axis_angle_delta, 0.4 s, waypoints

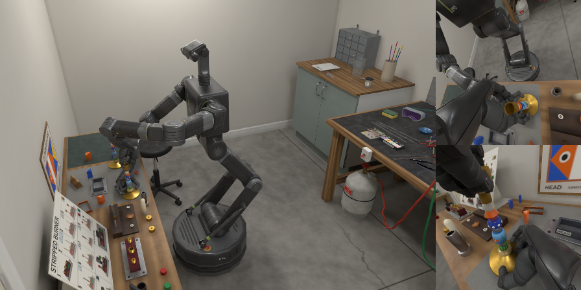R 487 239 865, -24 69 -69, 94 34 1, 36, tips 16 11 113, 15 82 113, 6 43 74, -10 40 66, -22 39 60. L 485 240 1032, 26 16 -95, 78 55 31, 23, tips 20 -27 124, 24 -66 126, 5 -63 125, -10 -43 56, -22 -42 51. Base. Camera 522 1670 1943, -29 -81 -51, -94 34 -1

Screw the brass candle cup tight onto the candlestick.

right position: -0.1 -0.2 -1.0; rotation: -0.82 0.56 0.09 1.0; gripper: 3.5; thumb: -0.5 0.2 0.0; index: -0.2 0.2 0.1; middle: 0.0 0.0 -0.1; little: 0.0 0.0 0.0
left position: -0.1 0.3 0.0; rotation: 0.02 0.01 -1.00 40.8; gripper: 0.8; thumb: -1.0 -2.0 -0.7; index: -0.1 1.4 -0.4; middle: 0.1 0.8 -0.4; ring: -0.1 0.0 0.0; little: 0.0 0.0 0.0
base: 0.0 0.0 0.0
